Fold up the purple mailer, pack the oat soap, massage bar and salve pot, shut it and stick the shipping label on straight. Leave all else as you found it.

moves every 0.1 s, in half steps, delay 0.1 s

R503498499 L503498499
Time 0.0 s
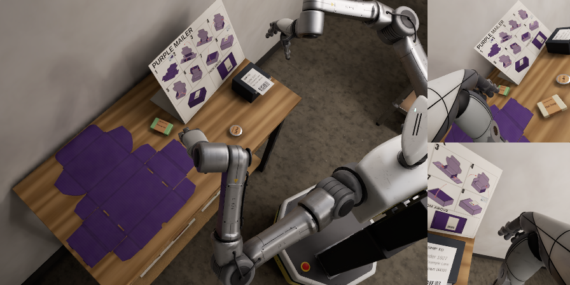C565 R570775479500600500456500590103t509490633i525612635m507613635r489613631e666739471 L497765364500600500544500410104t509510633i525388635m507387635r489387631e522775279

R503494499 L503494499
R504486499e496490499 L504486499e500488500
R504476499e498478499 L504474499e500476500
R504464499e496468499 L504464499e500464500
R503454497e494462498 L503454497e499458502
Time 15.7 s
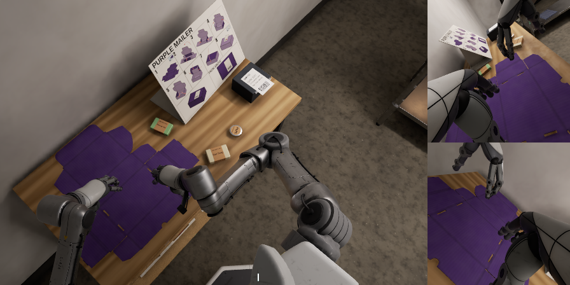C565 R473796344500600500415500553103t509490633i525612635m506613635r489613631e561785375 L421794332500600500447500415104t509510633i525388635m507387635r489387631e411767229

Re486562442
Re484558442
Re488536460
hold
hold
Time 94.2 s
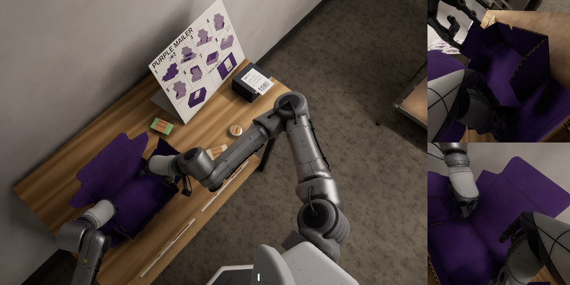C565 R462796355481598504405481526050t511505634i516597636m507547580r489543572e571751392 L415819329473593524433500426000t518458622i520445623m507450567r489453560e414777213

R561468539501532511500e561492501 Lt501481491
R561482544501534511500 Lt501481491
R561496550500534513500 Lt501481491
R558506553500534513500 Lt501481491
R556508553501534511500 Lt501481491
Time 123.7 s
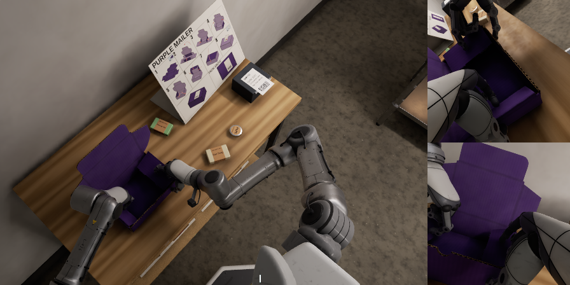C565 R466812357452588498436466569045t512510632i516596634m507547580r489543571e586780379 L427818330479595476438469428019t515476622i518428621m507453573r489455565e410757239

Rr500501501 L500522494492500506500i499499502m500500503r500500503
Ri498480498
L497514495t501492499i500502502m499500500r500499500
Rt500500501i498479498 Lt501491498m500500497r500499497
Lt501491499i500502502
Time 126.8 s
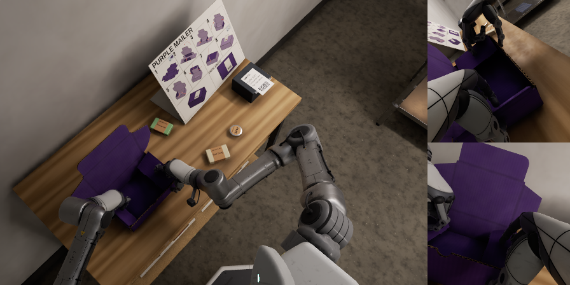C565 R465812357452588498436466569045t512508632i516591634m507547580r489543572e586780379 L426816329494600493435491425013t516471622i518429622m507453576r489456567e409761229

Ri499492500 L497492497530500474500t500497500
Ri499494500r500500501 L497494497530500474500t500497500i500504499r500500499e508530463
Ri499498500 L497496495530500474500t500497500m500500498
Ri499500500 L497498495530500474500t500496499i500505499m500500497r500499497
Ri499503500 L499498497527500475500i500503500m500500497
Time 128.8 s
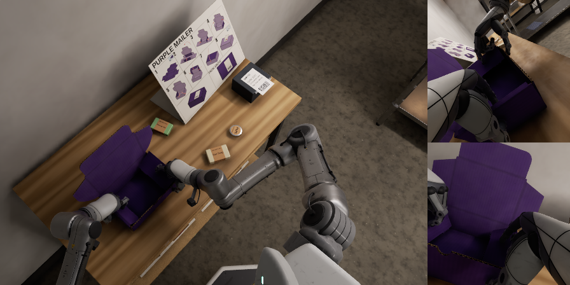C565 R467813357454589498435469570047t512509632i516596634m507547580r489543571e585779380 L426817330504599509435510425013t516470622i517427624m507453568r489457570e410766222

Ri500496500r500499503 Lm499498519
Ri500495500 Lt500499501m499498517r500500501
L501532498492502499500t501496501m499498512e502500513
Ri500496500 L501528498487502502500m500497510r500500499
Ri500496500 L499526497486502504500t501495500
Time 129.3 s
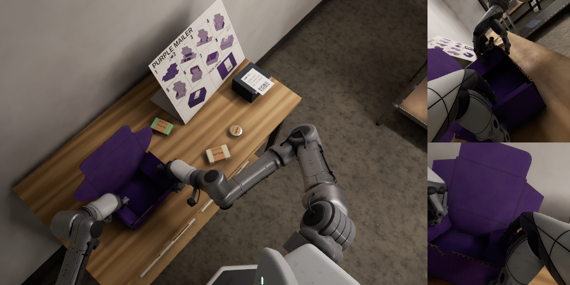C565 R466813357454589498435469570046t512508632i516594634m507547580r489543571e585779380 L426816330503600508435507425010t517468623i518428624m507455570r489456572e409765222

L499522497486502504500t501494500
L499522497486500504500t501491497i501509497m500499509r500500499
L499520497488500504500t502483493i503518492m499499506r500500497
Lt503476488i505524487m499498503r500500497
Lt502477489i504520489m499498501r500500497
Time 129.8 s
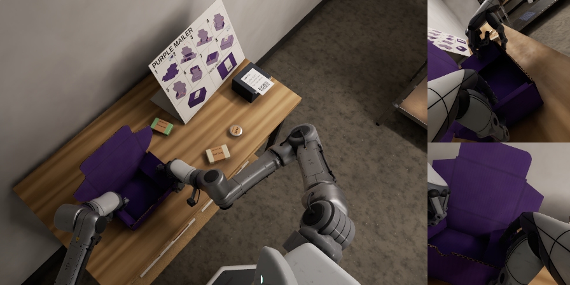C565 R466813357454589498436469570046t512508632i516593634m507547580r489543571e585779380 L425817329497600499434497425002t517463622i519436621m507453568r489456569e408762226

Rt500501501 L501518498t503475489i504518491m500499501r500500497
Lt502476490i503516492m500500501r500500497
Rr500500503 Lt502476490r500500497
Rt500502500 Lt502475490r500499497
Lt503476490m500501501r500499497
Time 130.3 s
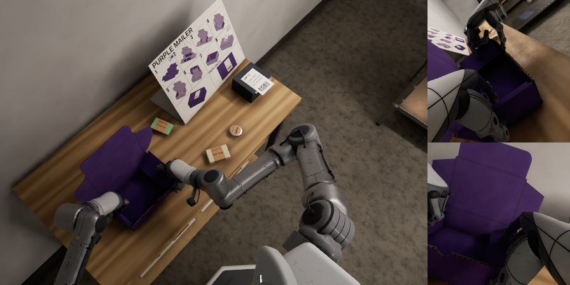C565 R466813357454589498436469570046t512508633i516593634m507547580r490543571e585779380 L425817329497600498434496425002t518463621i522438621m507450567r489456564e408761226

Rr499501503 Lt503476490i501516491r500499497
Lt503476490r500499497
L503520499t503476490
Rt500502500i499498500r500500504 L503524499t503475490r500499499
L501528498t502475490m500501501r500499499
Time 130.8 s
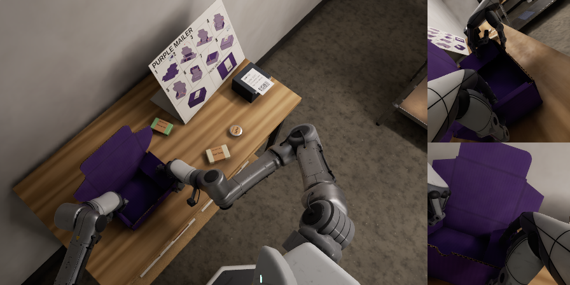C565 R466813357454589498436469570045t512508633i516593634m507547580r489543571e585780380 L425817329497600498434497425002t518463621i519439620m507450566r489454561e408761227

L501530498t503475490
Lt503475490i503515492
Rt500502499 L501530496t503475490
Lt503475490
Lt503475490
Rt500501500 Lt503475490
Rr501500503 Lt503475490
L501528496t503475490
Ri499499500 L501518496501500496500t503475490
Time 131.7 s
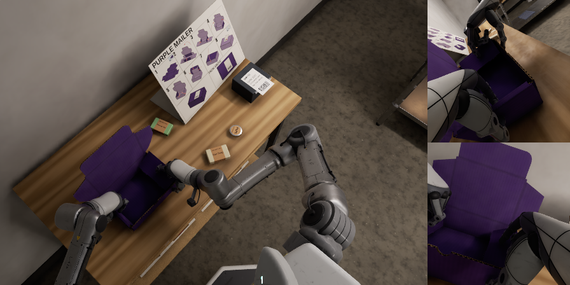C565 R467813357454589498435469570044t512509632i516593634m507547580r489543571e585779380 L425817329497600498434496425003t517463621i520439620m507450566r489454560e409762227

Rr500499503 L501508496505500491500t503475490
L499500496514500484500t503475490
L499496496522502480500t503475490
Rt500501500 L499494496525500477500t503475489i503516491
Rt500501500 L501494496525500477500t503476489i503516490
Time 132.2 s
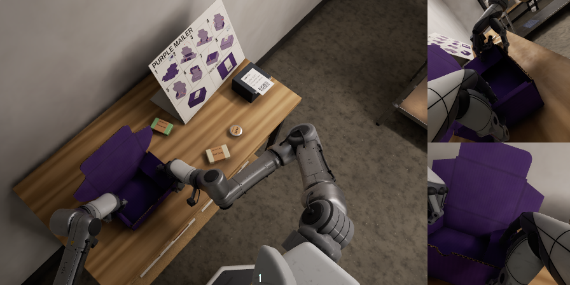C565 R466813357455589498435469570044t512509632i516592634m507547580r490543571e585779380 L425817329505600507434508425002t518462622i520439621m507450567r489454560e409764222

Rt500501500i500501500r499500504 L503496499518500485500t503476488
Rt500501500 Lt503475488
Rt500501500 Lt503475488i504517488
Rt500501500 Lt503475488
Rt500501500i500501500 Lt503475488
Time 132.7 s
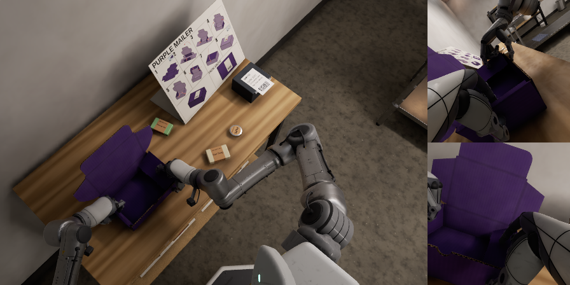C565 R466813357455589498435469570045t512509632i516592634m507547580r489543571e585779380 L425816329515597518436523427002t517463623i519438622m507450567r489454560e410769217

Rt500500501 Lt503475488
Rt500500501 Lt502481492i503513492
Rt500501500 L504496501t501493498i501505498m500500501
L505496504t500501500i500499500m500500501
Rt500501499 Lm500499500
Ri499501500 L505498504m500500499
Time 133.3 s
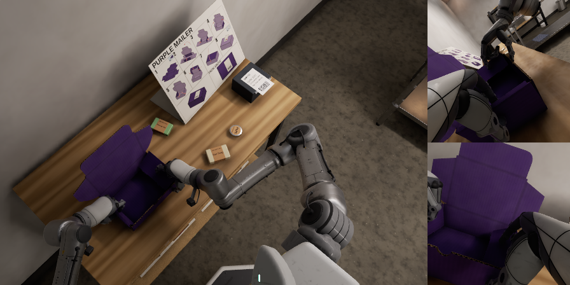C565 R466813357455589498435469570045t512508633i516593634m507547580r489543571e585779380 L426816329515597518436524427005t517465623i519436623m507450568r489454560e410769217

Lt500499499i500500499
Lt500500499i500498499
hold
Rr501500504 Lm500500501
Rt500501500 Li499500500
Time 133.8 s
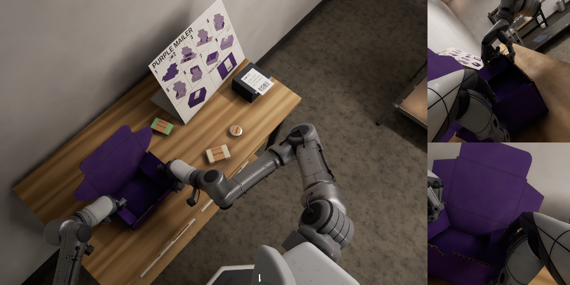C565 R466813357455589498435469570045t512508632i516593634m507547580r489543571e585779380 L426815330516597519436524427010t517468623i519433622m507450567r489454560e410769218

hold
Lt500498499
hold
Lt501497499i500501500
Rr499500503 L499502497
hold
L500500500i500502500
hold
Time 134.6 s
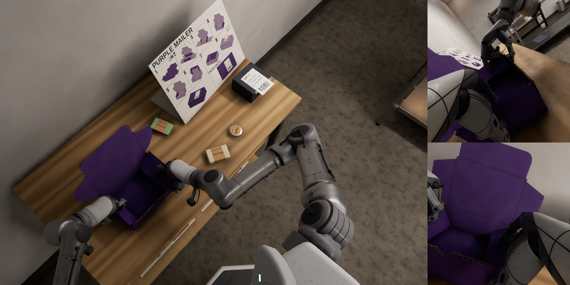C565 R466813357455589498435469570045t512509632i516593634m507547580r489543571e585779380 L426816330516597519436524427009t517467622i518433622m507450568r489454560e410769218

hold
Rr500500504 L501500498t501490497i501506498m500503511r500503510
Lt502482493i503514493m500503508r500502508
L499500497t502475490i504521489m500501503r500501503
Lt502477490m500499497
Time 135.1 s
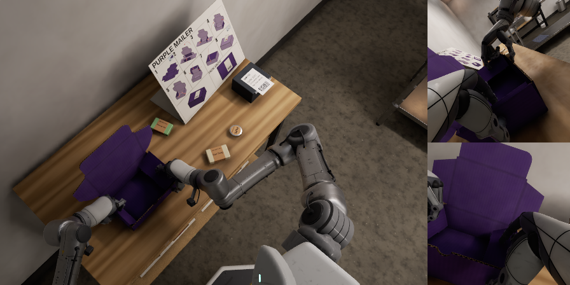C565 R466813357455589498435469570045t512509632i516593634m507547580r489543571e585779380 L426815329515597519436524427003t517464622i519436622m507453574r489456567e410769217

Lt503475490i503518491
L502502501t502476490m500500497r500499497
Lt502477490m500500497
Lt502477490r500499497
Lt502477490i504518490r500499498
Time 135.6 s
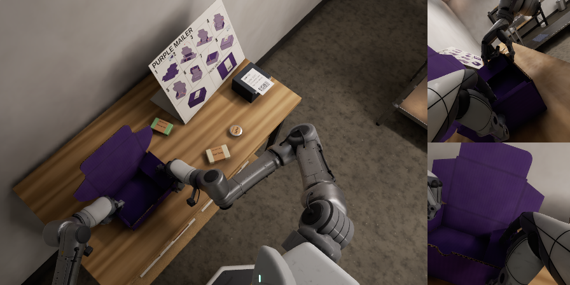C565 R466813357455589498435469570045t512509632i516593634m507547580r489543571e585779380 L425816329515597518436524427000t518461622i519439622m507452569r489455563e410769217

Lt502477490r500499498
Rt500501501 Lt502477490
L504512501t502477490
Rt500502500 L504520501t502477490
L504528501t502477490
L504536501498502499500t502478491
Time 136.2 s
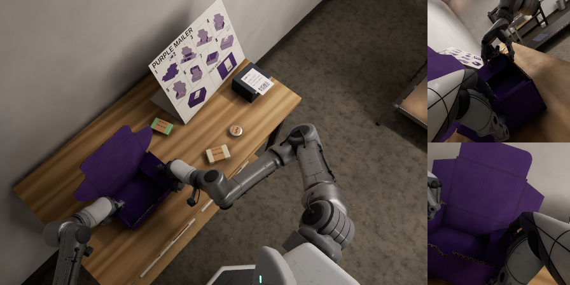C565 R467813357455589498435469570045t512509633i516594634m507547580r489543571e585779380 L425816329515597519436524427000t518461621i519439621m507452568r489453560e410769217

Rt500501500i500499500 L505536504487502508500t502478492i504518490
L507536504475502517500t502478492
Rr500499502 L507538504470500521500t502478492m500500501
L505538504470500519500t502478492e496478543
Ri500498500 L504536501481502513500t502478492
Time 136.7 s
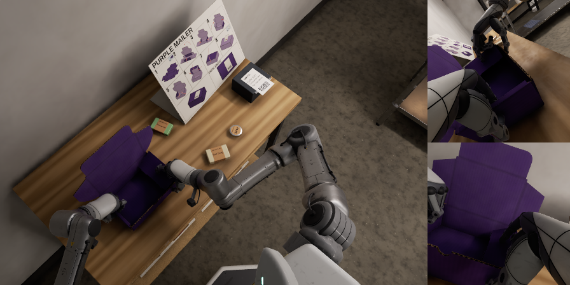C565 R467813357455589498435469570045t512509633i516594634m507547580r489544572e585779380 L425817329501600504434504425000t518461620i520440620m507451565r489453560e409764223

Rr500499502 L503532499t502477492i503516492
L501520498499500497500t502477491
L501508496504500493500t502477491
L501502496511500485500t502477490
Rr500499503 L501496496520502479500t502477490i503516491
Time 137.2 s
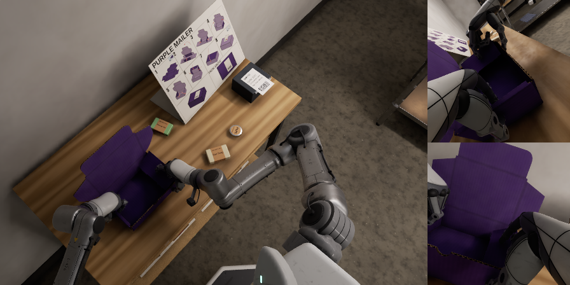C565 R466813357455589498435469570045t512508633i516593634m507547580r489543570e585779380 L425817329500600502434501425000t518461622i520441621m507451566r489453560e408762225

Ri500499500 L501496496525502477500t503477489
L501496498524500479500t502477489i503516490
L501498498516500484500t503476488
Rt500503500 Lt503476488i504517489
Lt503476488
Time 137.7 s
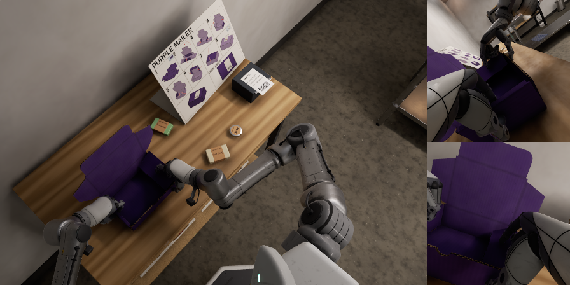C565 R466813357455589498435469570045t512508633i516593634m507547580r489543571e585779380 L425816329515597518436524427001t518462623i520440622m507450568r489453560e410768218

Lt503476488
Rr500500504 Lt502478490i503515490
L504508499t501484493i502511493
L504516499t501487494i501507495
L503524499t500490496i500505497m500501500
Ri500499500r500500503 L503532499498500499500t501492497i501503498
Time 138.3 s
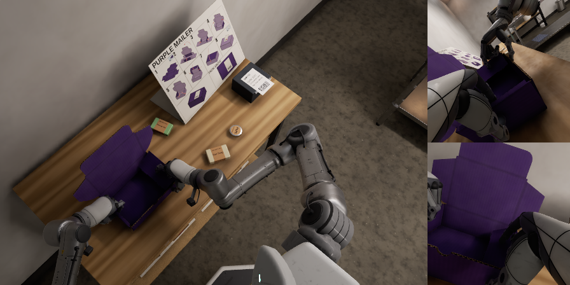C565 R466813357455589498435469570045t512509633i516593634m507547580r489543571e585779380 L425816329515597519436524427002t518463622i519440622m507450567r489453560e410769218

Ri500500501 L504532499487500508500t500493498i500502499
L504532501475500517500t500494499i500501499
Ri499500500 L506534502470500521500t500494499i500500499
L504534499471500522500t500495499i500499500
L503532497481500513500t500495499m500500505
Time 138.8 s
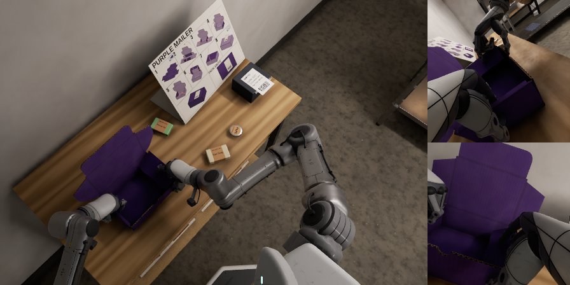C565 R467813357455589498435469570044t512509633i516593635m507547580r489543571e585779380 L425817330501600504434503425001t518463621i519440621m507451563r489453560e409763226

L501530496491500503500i500499501m500500507r500500501
Lt500496500r500501501
Lr500501502
Lm500500508
Lt500496499
